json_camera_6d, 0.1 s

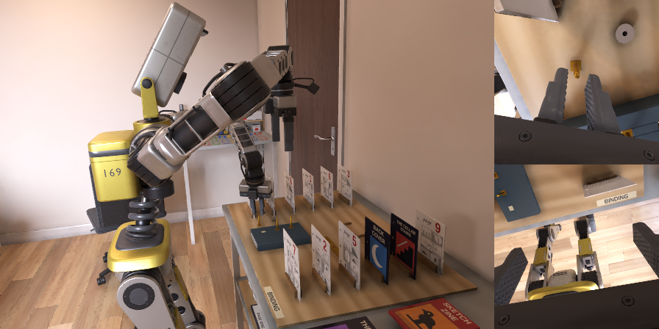R 91 -60 944, 5 96 27, 18 26 -95, 110. L 41 173 1339, 10 90 43, 95 4 -31, 20. Base. Camera 604, -5 -96 -27
{"right": {"position": [0.091, -0.060, 0.944], "rotation": [0.982, -0.101, 0.161, 0.182, 0.260, -0.948], "gripper": 0.110}, "left": {"position": [0.041, 0.173, 1.339], "rotation": [0.293, -0.439, 0.849, 0.950, 0.036, -0.309], "gripper": 0.020}, "base": [0.000, 0.000, 0.000]}

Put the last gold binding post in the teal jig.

{"right": {"position": [0.091, -0.060, 0.945], "rotation": [0.982, -0.101, 0.161, 0.182, 0.260, -0.948], "gripper": 0.110}, "left": {"position": [0.043, 0.188, 1.346], "rotation": [0.294, -0.438, 0.849, 0.950, 0.036, -0.310], "gripper": 0.020}, "base": [0.000, 0.000, 0.000]}
